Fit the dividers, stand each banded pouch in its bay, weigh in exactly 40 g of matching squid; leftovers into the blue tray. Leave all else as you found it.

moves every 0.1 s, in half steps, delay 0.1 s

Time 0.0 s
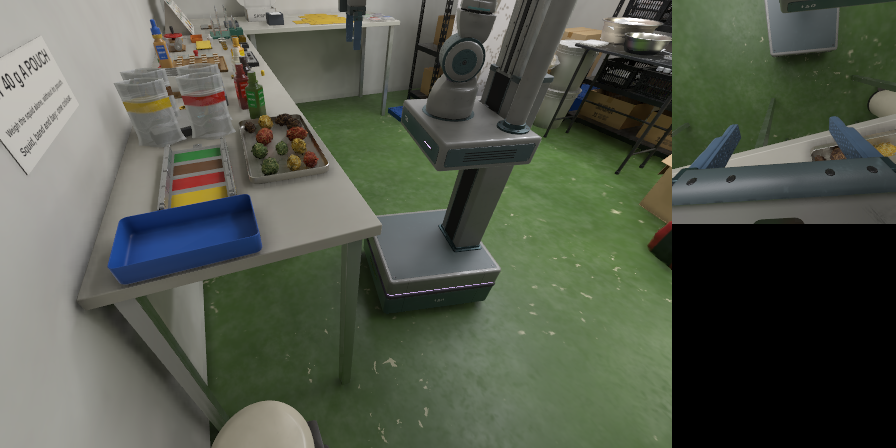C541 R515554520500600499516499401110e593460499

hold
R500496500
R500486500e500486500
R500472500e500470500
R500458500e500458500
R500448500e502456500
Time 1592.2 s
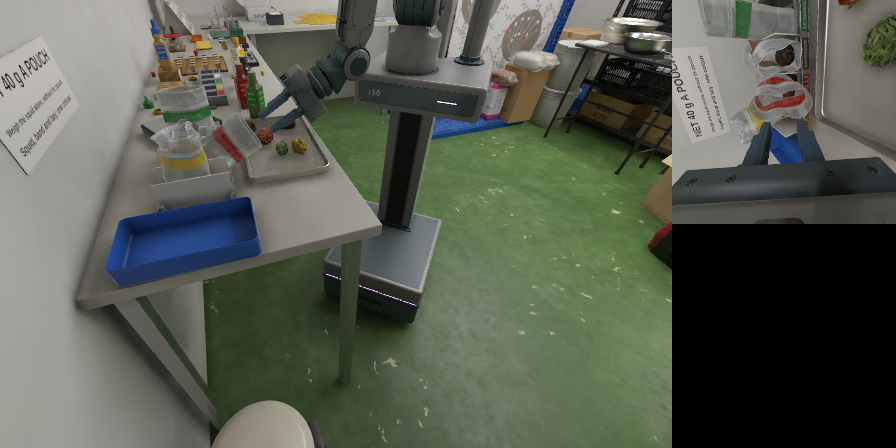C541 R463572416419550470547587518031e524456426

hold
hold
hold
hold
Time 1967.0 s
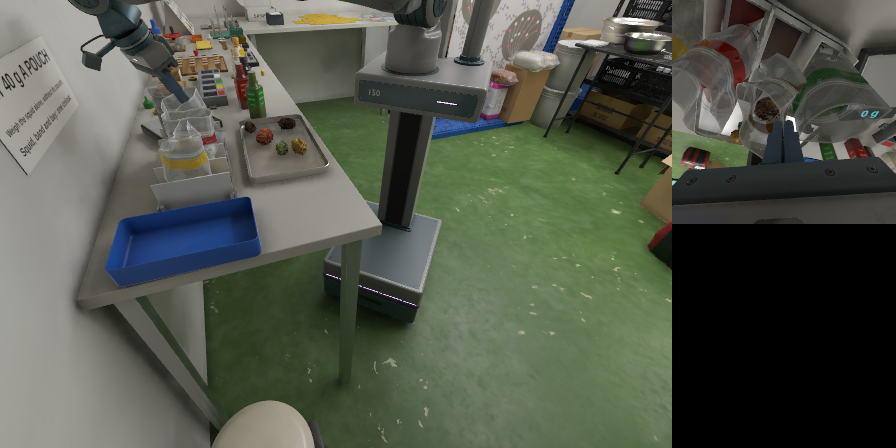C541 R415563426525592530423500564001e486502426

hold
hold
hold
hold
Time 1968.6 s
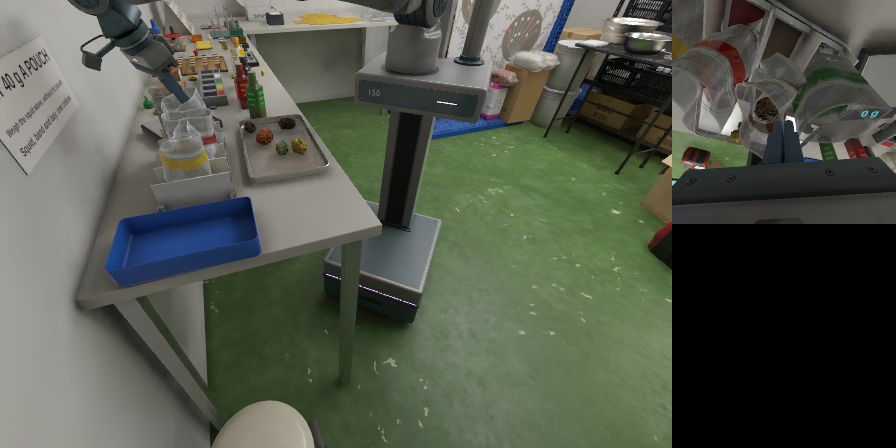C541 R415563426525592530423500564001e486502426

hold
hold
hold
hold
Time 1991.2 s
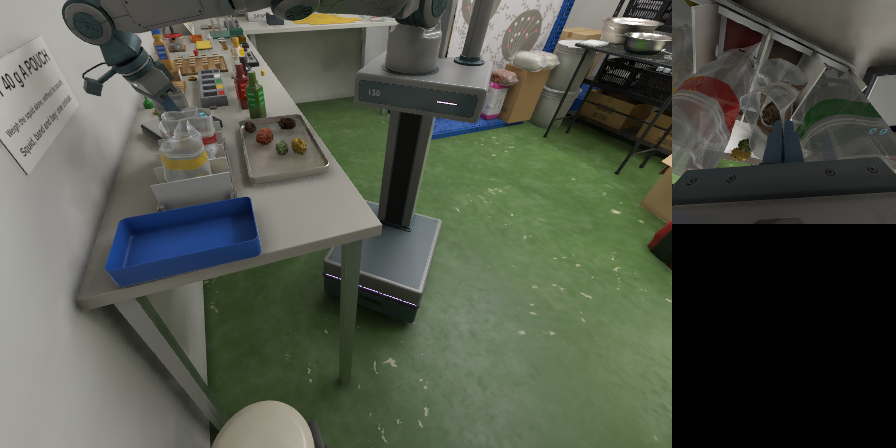C541 R412575423525593528425500566001e481510430

hold
hold
hold
hold
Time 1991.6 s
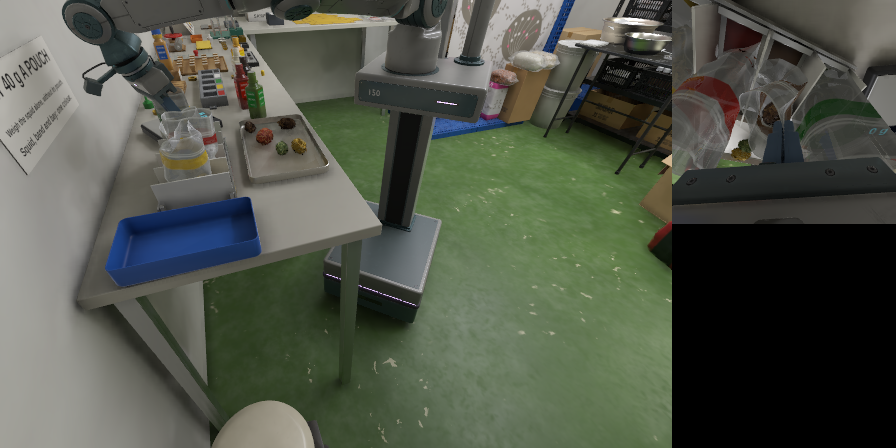C541 R412575423525593528425500566001e481510430

hold
hold
hold
hold
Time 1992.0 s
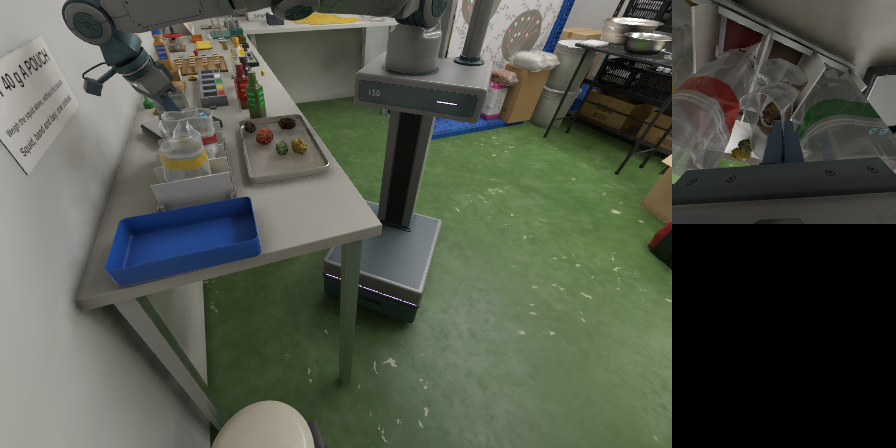C541 R412574423525593528425500566001e481510430

hold
hold
hold
hold
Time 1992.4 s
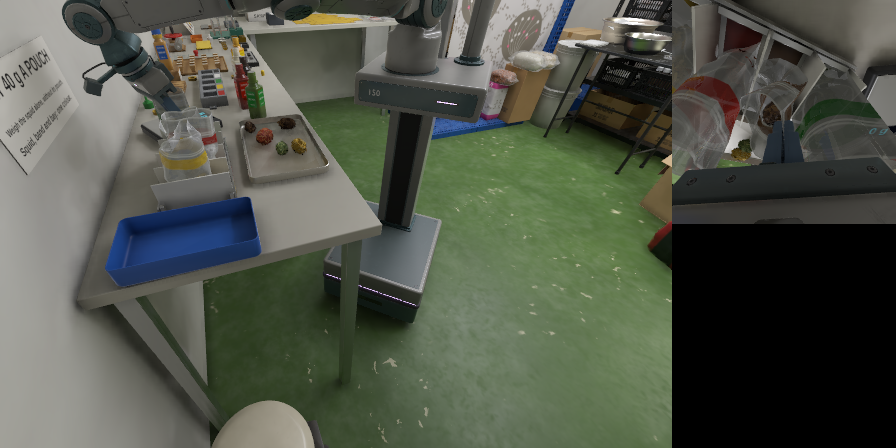C541 R412574423525593528425500566001e481510430

hold
hold
hold
hold
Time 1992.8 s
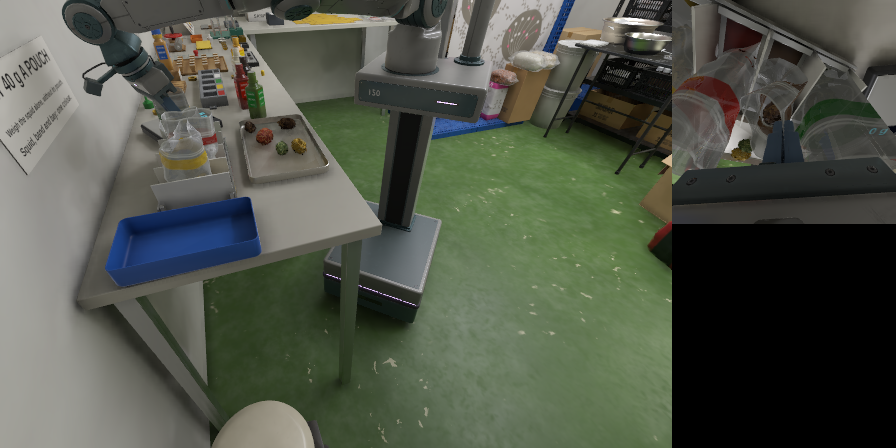C541 R412575423525593528425500566001e481510430

hold
hold
hold
hold
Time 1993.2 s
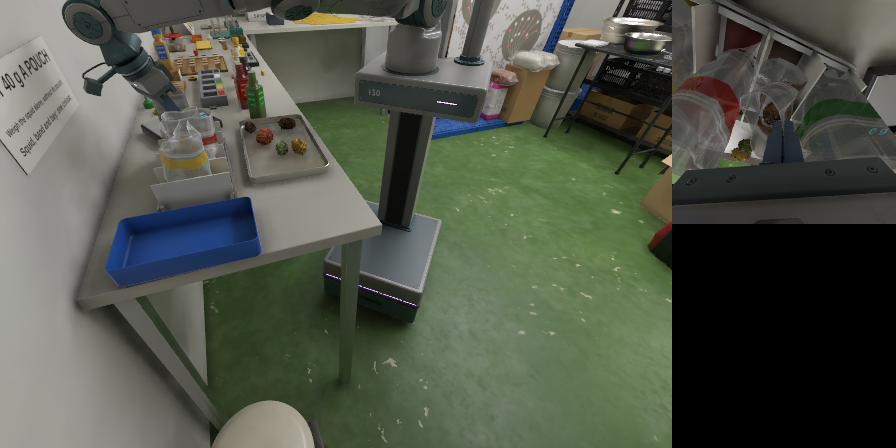C541 R412575423525593528425500566001e481510430

hold
hold
hold
hold
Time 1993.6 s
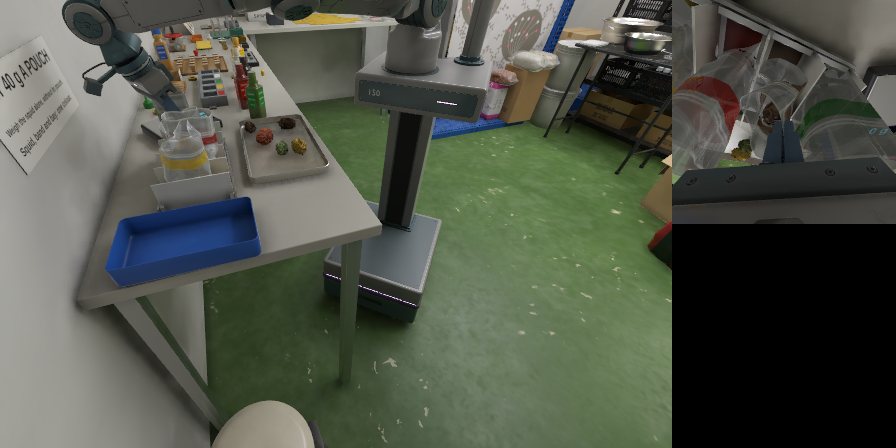C541 R412574423525593528425500566001e481510430

hold
hold
hold
hold
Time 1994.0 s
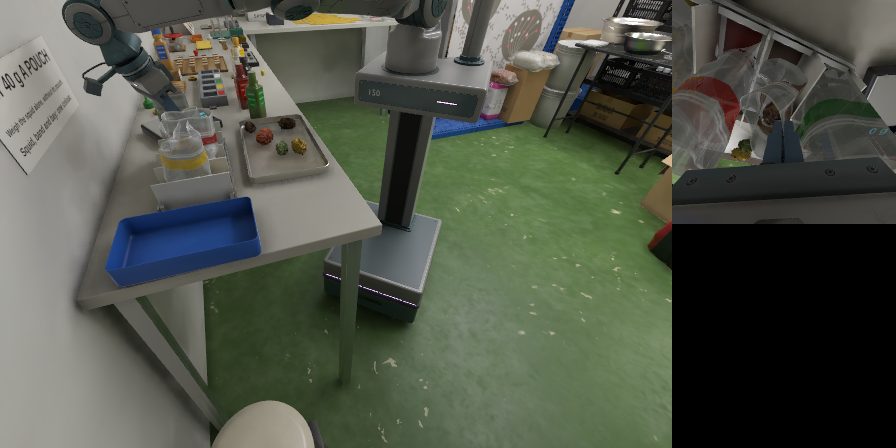C541 R412574423525593528425500566001e481510430

hold
hold
hold
hold
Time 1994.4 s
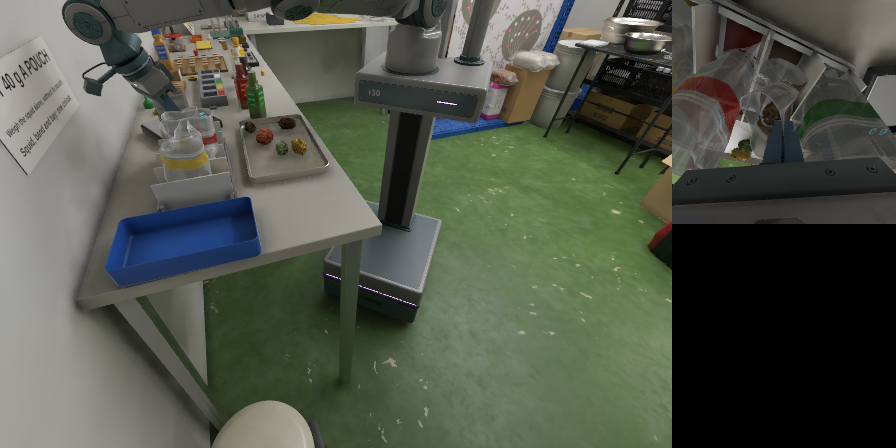C541 R412574423525593528425500566001e481510430

hold
hold
hold
hold
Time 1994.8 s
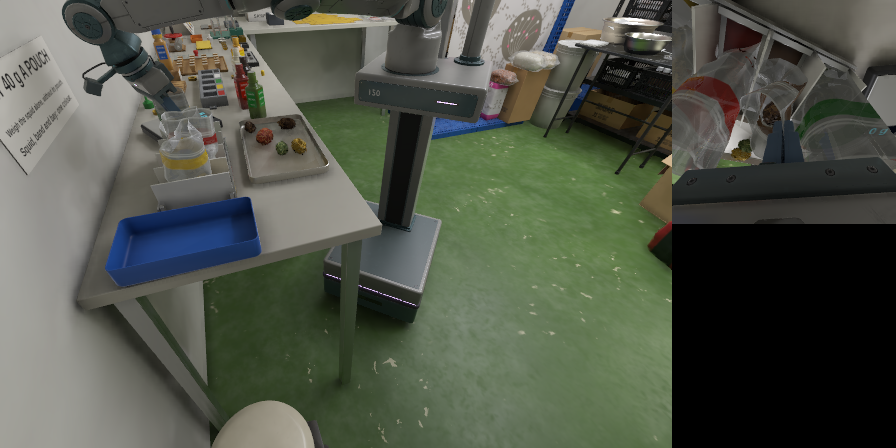C541 R412574423525593528425500566001e481510430

hold
hold
hold
hold
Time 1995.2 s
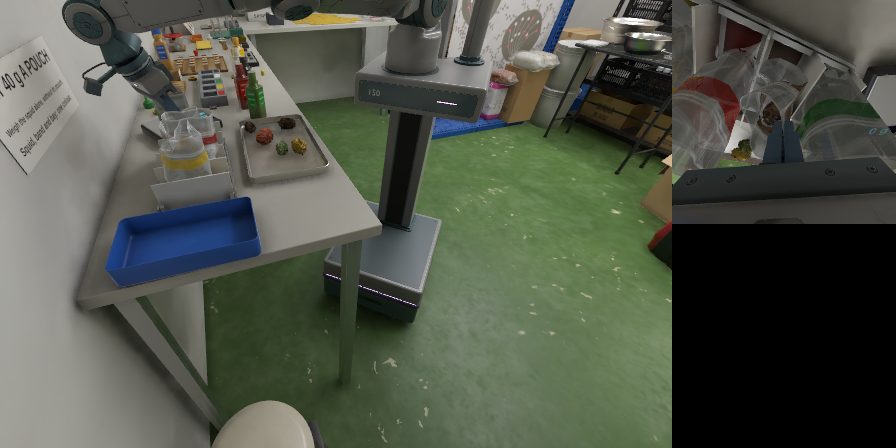C541 R412574423525593528425500566001e481510430

hold
hold
hold
hold
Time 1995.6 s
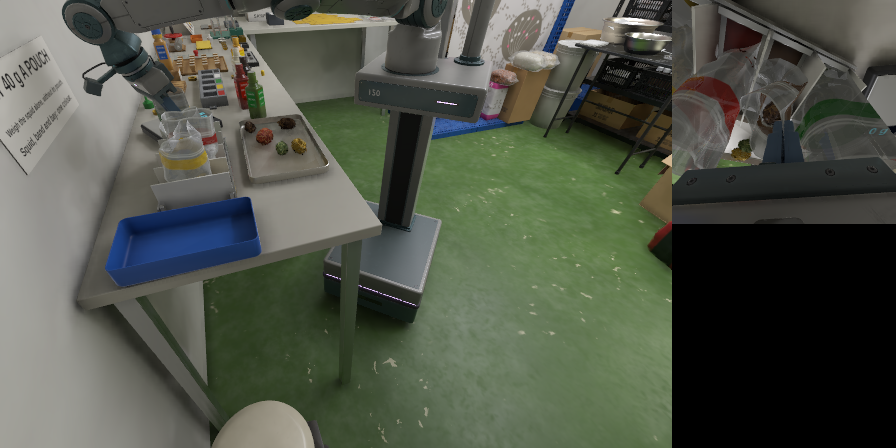C541 R412574423525593528425500566001e481510430

hold
hold
hold
hold
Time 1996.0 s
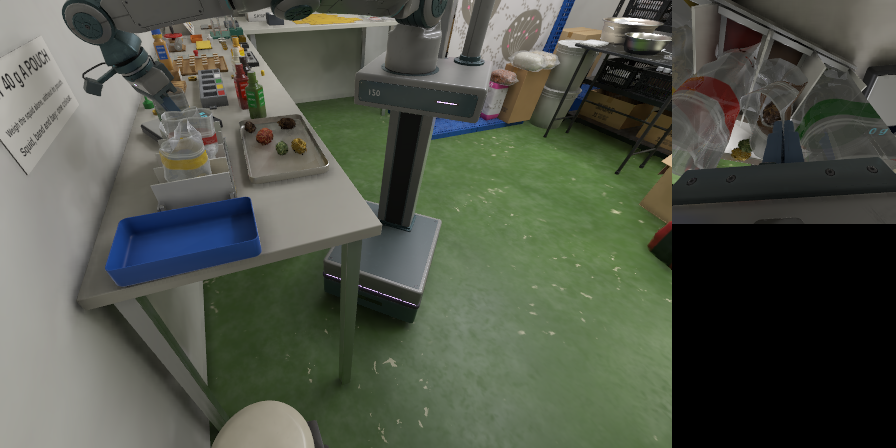C541 R412574423525593528425500566001e481510430

hold
R500500500500500500515
hold
hold
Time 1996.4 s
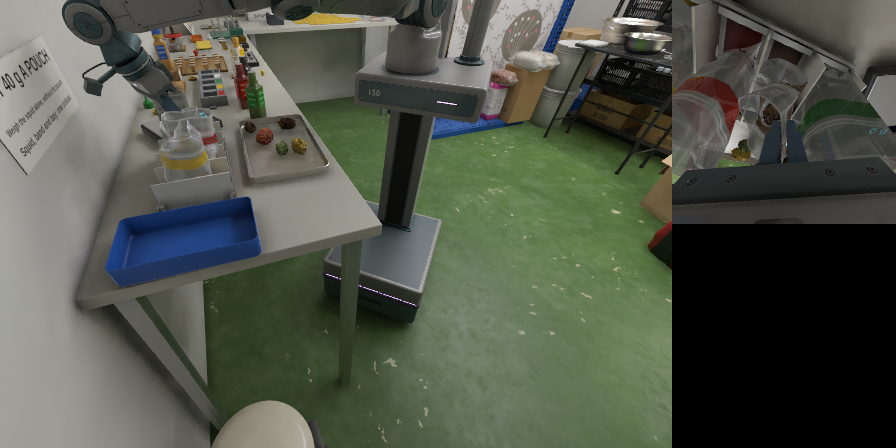C541 R412575423525593528425500566016e481510430

hold
hold
hold
hold
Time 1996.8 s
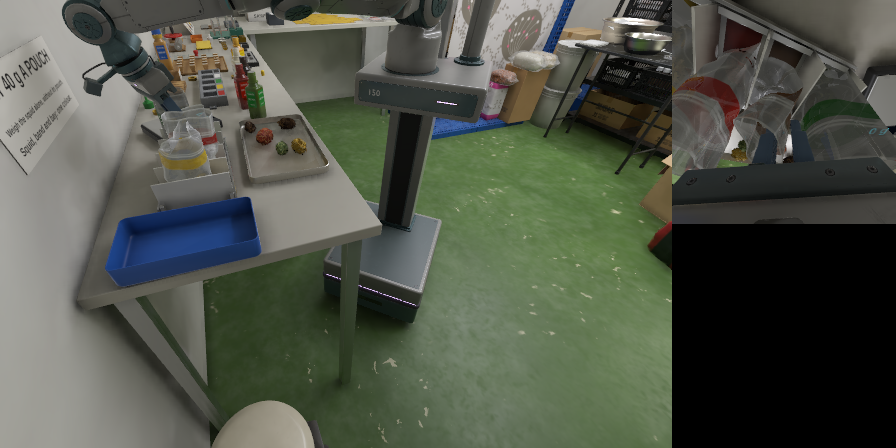C541 R412575423525593528425500566016e481510430

hold
hold
hold
hold
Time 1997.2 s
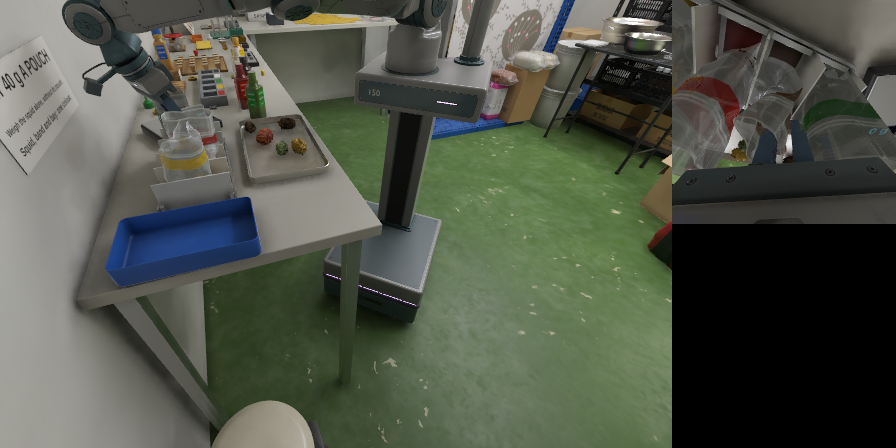C541 R412575423525593528425500566016e481510430

R507482501
R512470503e520478480
R512472501
hold
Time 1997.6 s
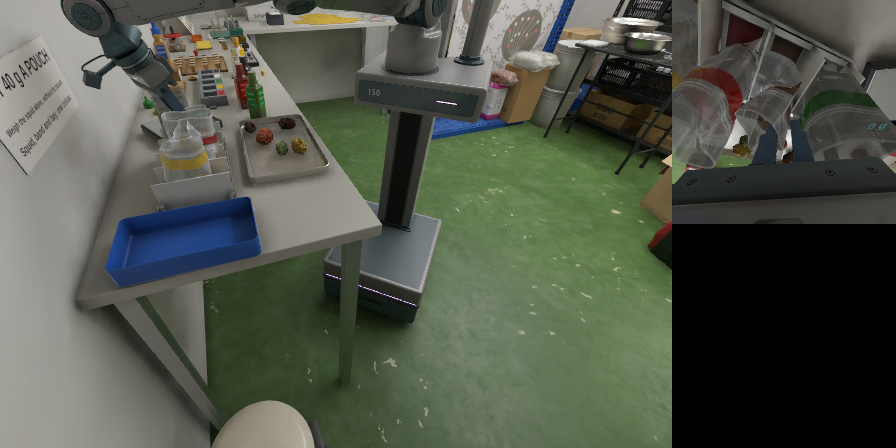C541 R413571423525593528425500566016e483508428

hold
hold
hold
hold
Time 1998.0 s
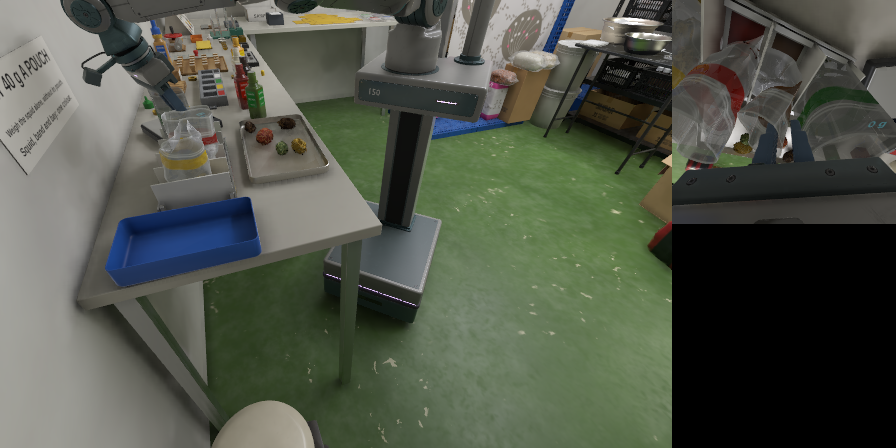C541 R414570423525593528425500566016e484507427

hold
hold
hold
hold
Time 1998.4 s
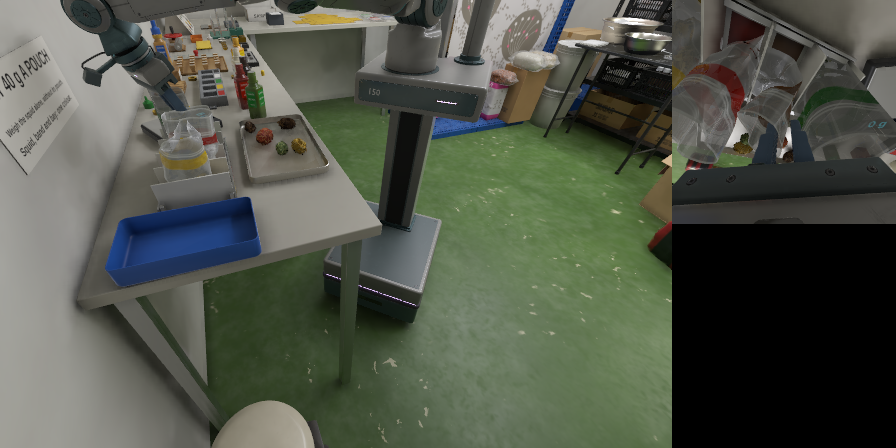C541 R414570423525593528425500566016e484507427

hold
hold
hold
hold
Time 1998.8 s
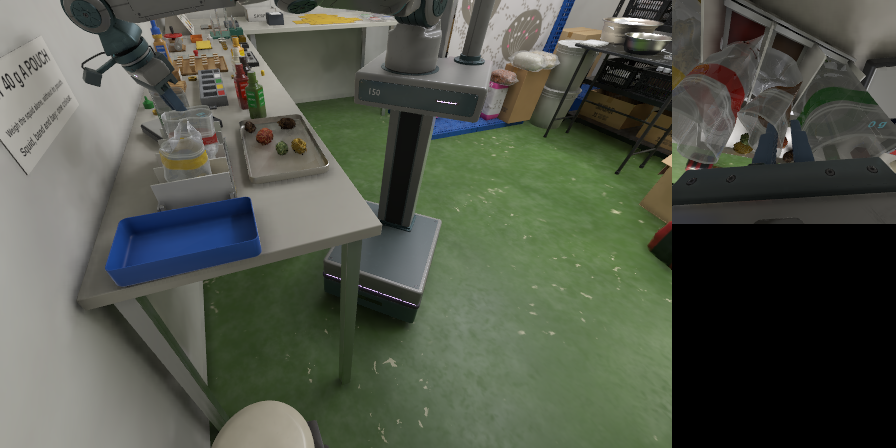C541 R414570423525593528425500566016e484507427

hold
hold
hold
hold
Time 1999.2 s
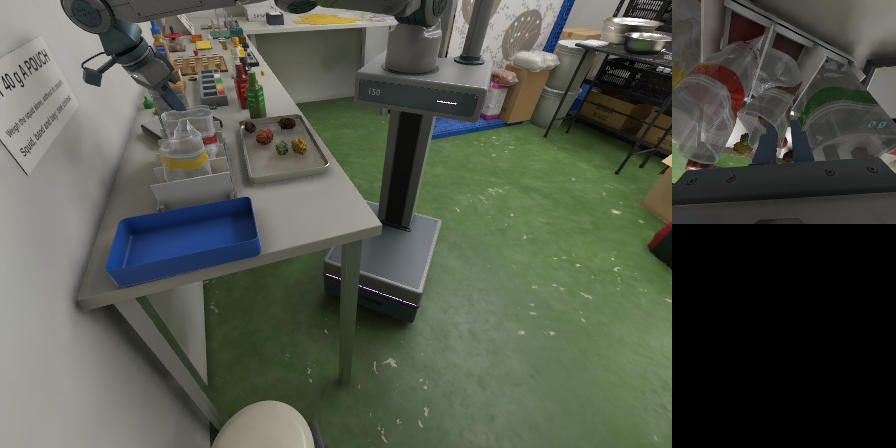C541 R414570423525593528425500566016e484507427

hold
hold
hold
hold
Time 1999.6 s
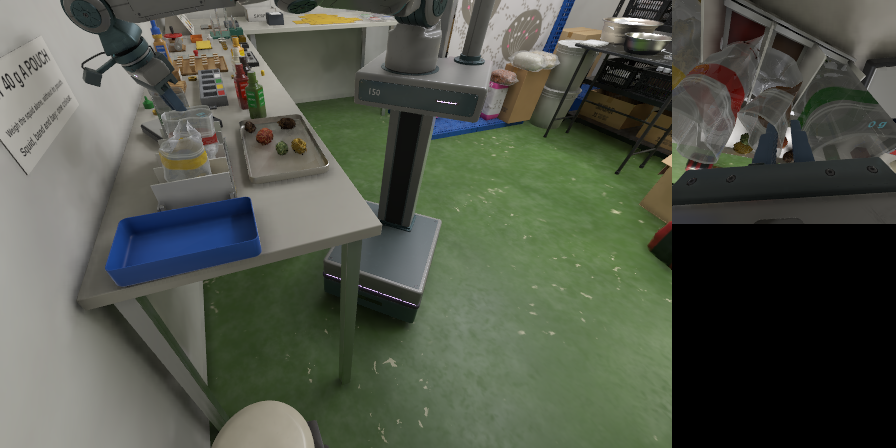C541 R414570423525593528425500566016e484507427

hold
hold
hold
hold
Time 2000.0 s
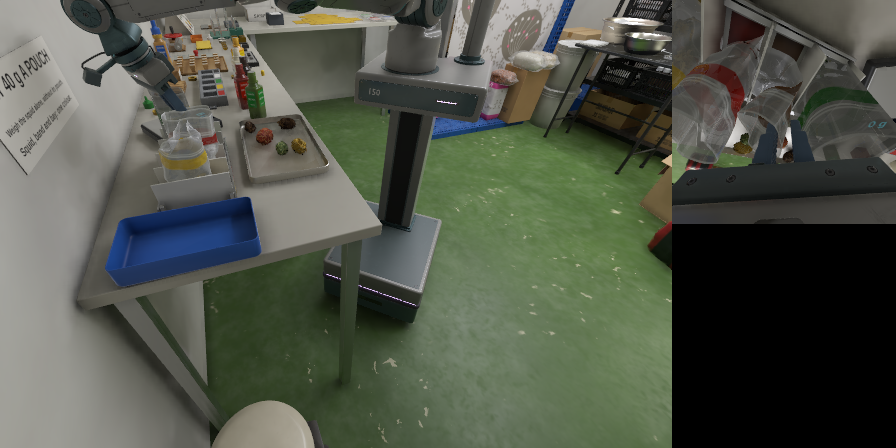C541 R414570423525593528425500566016e484507427

hold
hold
hold
hold
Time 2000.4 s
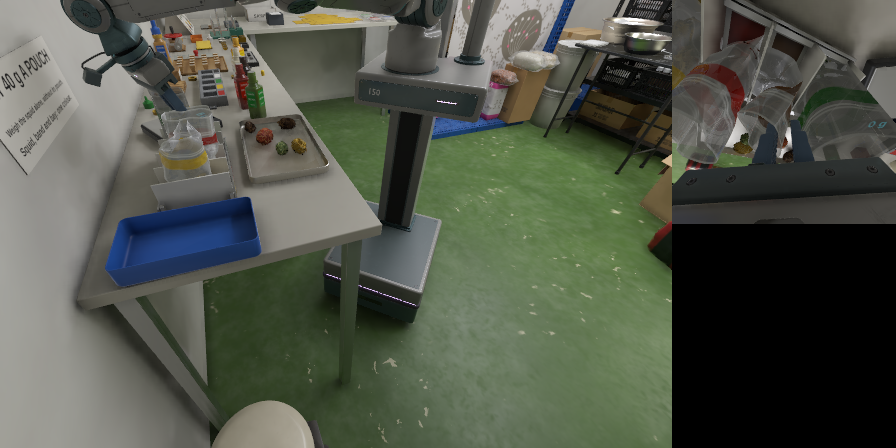C541 R414570423525593528425500566016e484507427

hold
hold
hold
hold
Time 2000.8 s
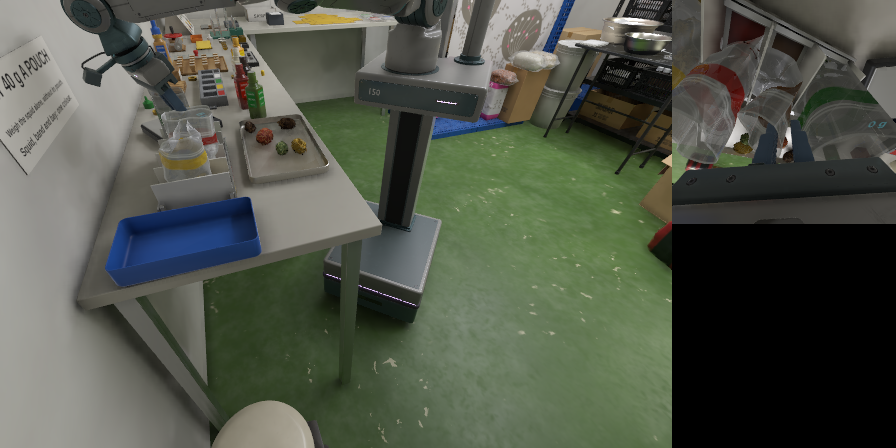C541 R414570423525593528425500566016e484507427

hold
hold
hold
hold
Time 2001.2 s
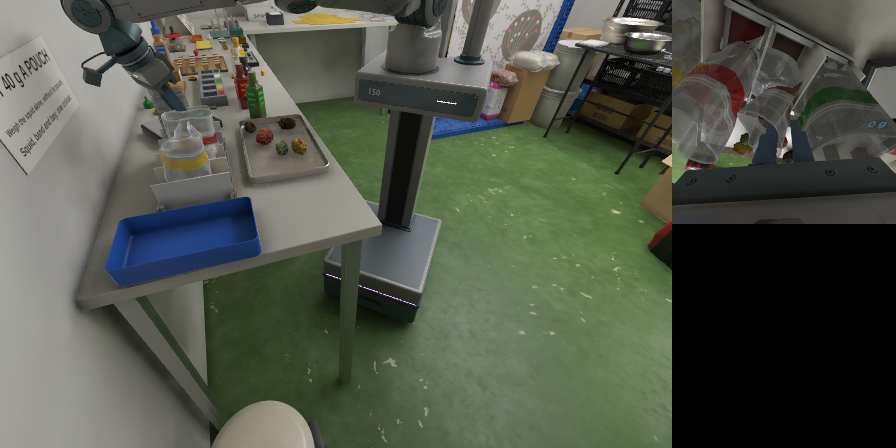C541 R414570423525593528425500566016e484507427

hold
hold
hold
hold
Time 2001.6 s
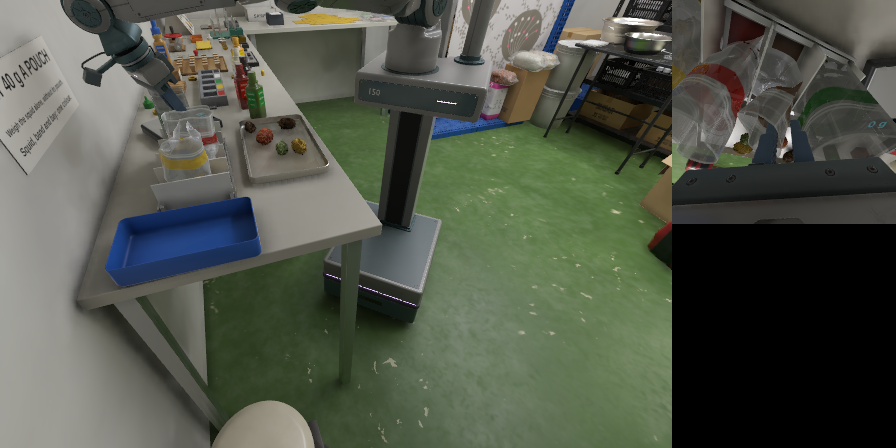C541 R414570423525593528425500566016e484507427

hold
hold
hold
hold
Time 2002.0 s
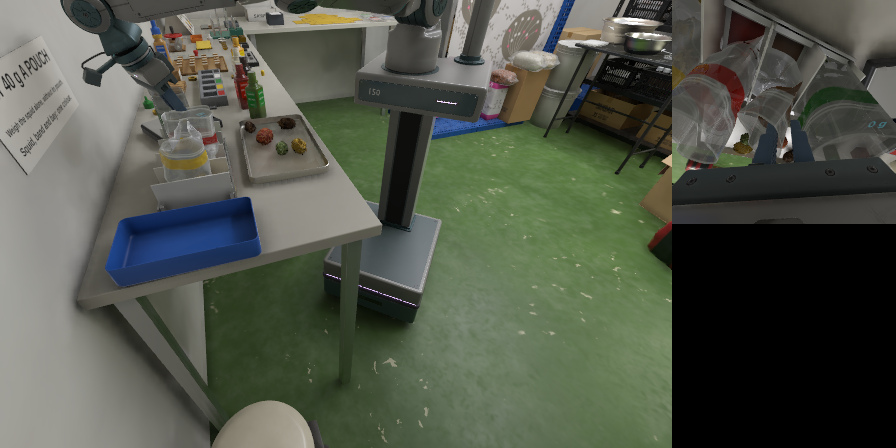C541 R414570423525593528425500566016e484507427

hold
hold
hold
hold
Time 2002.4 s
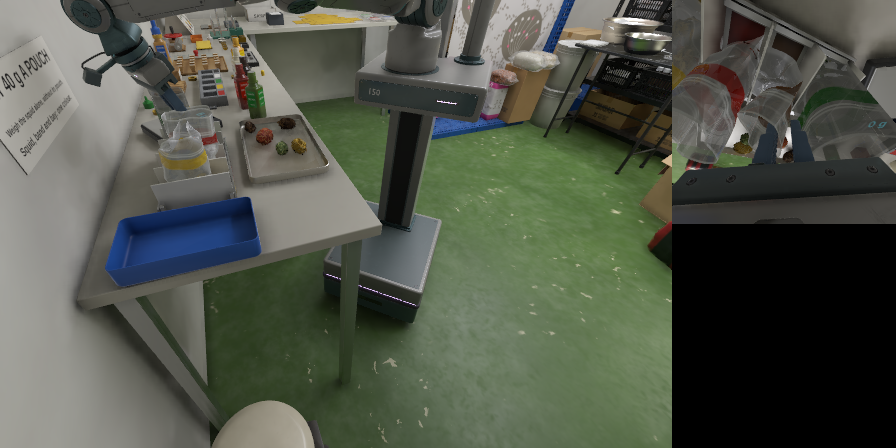C541 R414570423525593528425500566016e484507427

hold
hold
hold
hold
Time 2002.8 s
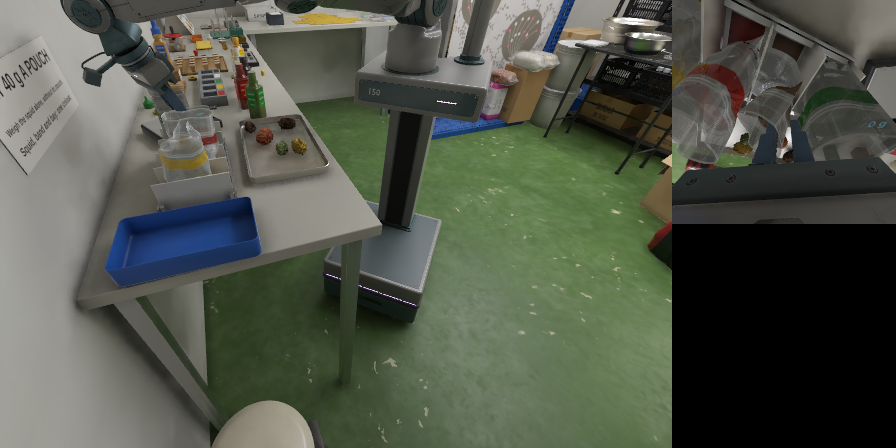C541 R414570423525593528425500566016e484507427

hold
hold
hold
hold
